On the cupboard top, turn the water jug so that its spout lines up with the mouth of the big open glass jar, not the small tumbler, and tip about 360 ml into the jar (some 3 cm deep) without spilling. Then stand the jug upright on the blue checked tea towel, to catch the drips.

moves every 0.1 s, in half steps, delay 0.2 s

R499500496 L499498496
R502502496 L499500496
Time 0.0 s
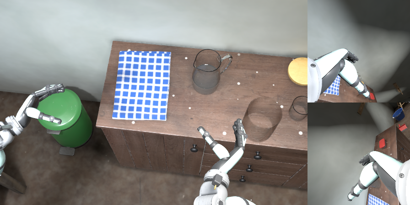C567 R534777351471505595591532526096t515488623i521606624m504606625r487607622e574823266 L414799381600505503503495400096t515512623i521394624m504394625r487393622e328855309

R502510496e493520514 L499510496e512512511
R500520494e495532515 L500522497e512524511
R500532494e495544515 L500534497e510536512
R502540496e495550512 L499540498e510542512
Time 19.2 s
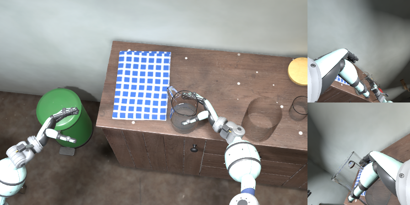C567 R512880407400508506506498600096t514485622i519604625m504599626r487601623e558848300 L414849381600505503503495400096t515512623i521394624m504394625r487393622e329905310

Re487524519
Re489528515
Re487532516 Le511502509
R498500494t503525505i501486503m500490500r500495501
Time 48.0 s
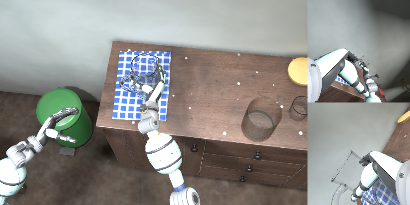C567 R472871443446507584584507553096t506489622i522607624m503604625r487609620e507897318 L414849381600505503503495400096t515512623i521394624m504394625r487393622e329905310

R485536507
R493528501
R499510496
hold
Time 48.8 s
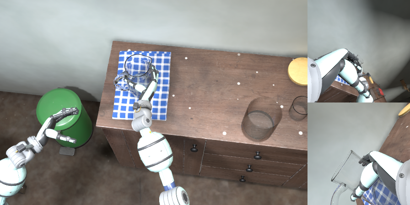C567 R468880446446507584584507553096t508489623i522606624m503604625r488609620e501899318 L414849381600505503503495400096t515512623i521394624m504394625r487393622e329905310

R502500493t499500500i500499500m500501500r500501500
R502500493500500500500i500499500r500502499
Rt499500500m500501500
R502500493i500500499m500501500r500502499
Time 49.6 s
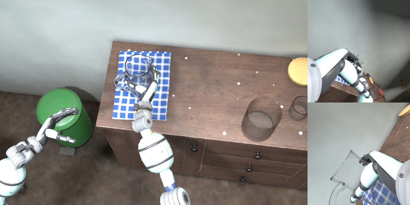C567 R468881445446508584584506554096t508484621i523611621m504610624r488614618e502900318 L414849381600505503503495400096t515512623i521394624m504394625r487393622e329905310

R521500466t504492495i499512491m500509493r500508494
R524500458t502492495i499510493m500508494r500511491
R531500447t504494496i500505496r500508493
R536494440t503497497i500501499r500504497
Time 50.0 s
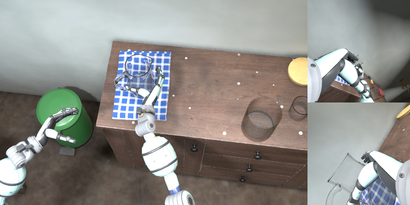C567 R472882439446508584584506553096t514472615i521626611m503622616r488624610e508904314 L414849381600505503503495400096t515512623i521394624m504394625r487393622e329905310

R540482434t502499498i500498501r500500501e550516470
R542468432t498500499i500498502r500498502e555508471
R539454435t498500500i500497503r500497502e551498480
R534446442i500498502r500497502e544490486
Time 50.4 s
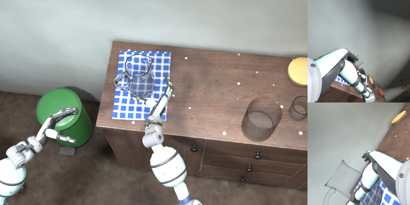C567 R481879427446508584584506553096t516469612i521626610m503624614r488628608e519909306 L414849381600505503503495400096t515512623i521394624m504394625r487393622e329905310

R525450455e531486497
R516460470
R508478485
R502488493
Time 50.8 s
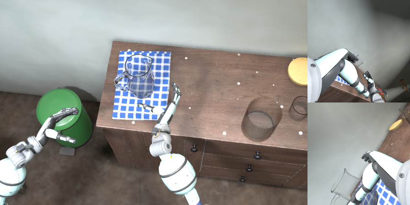C567 R486869417446508584584505553096t515469612i521624612m503624614r488625610e527908303 L414849381600505503503495400096t515512623i521394624m504394625r487393622e329905310

hold
R500498497
hold
hold
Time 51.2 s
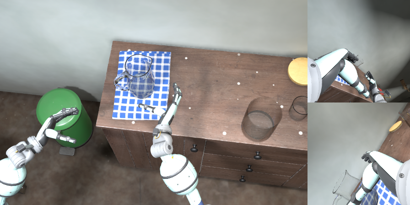C567 R487868417446508584584505553096t515469612i521624612m503624614r488625610e527907303 L414849381600505503503495400096t515512623i521394624m504394625r487393622e329905310

hold
hold
hold
hold
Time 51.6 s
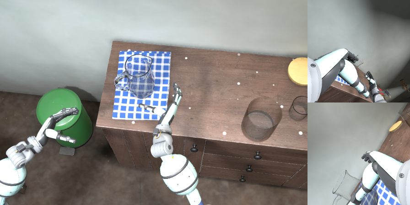C567 R487868417446508584584505553096t515469612i521624612m503624614r488625610e528907303 L414849381600505503503495400096t515512623i521394624m504394625r487393622e329905310

hold
hold
hold
hold
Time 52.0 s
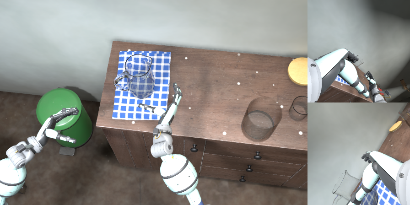C567 R487868417446508584584505553096t515469612i521624612m503624614r488625610e528907303 L414849381600505503503495400096t515512623i521394624m504394625r487393622e329905310

hold
hold
hold
hold
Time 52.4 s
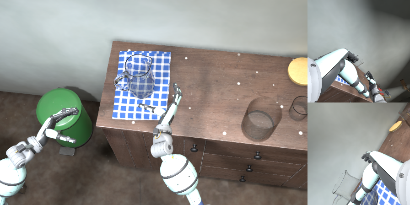C567 R487868417446508584584505553096t515469612i521624612m503624614r488625610e528907303 L414849381600505503503495400096t515512623i521394624m504394625r487393622e329905310

done
